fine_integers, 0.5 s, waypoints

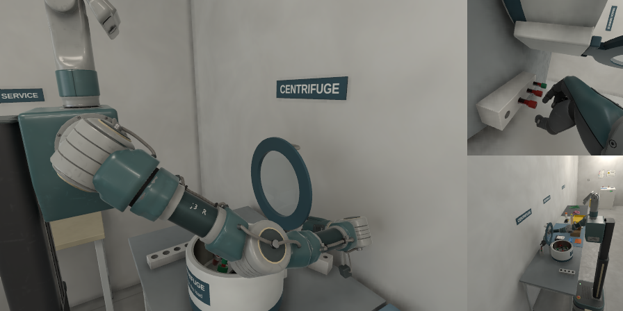R 675 -81 109, 62 54 -57, -66 76 0, 16, tips 15 25 124, 15 69 125, 6 44 74, -10 40 66, -21 39 59. Base. Camera 60 -653 605, 46 85 -25, 87 -48 -3
67495,-8077,10858,-7754,20688,3985,1616,1537,2506,12409,1527,6892,12536,584,4353,7404,-972,3992,6600,-2143,3883,5949,0,0,0

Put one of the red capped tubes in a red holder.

67305,-7831,8552,-7749,20683,3981,705,1499,3102,12409,1541,6126,12548,571,4370,7433,-974,3996,6615,-2126,3883,5951,-15,28,1
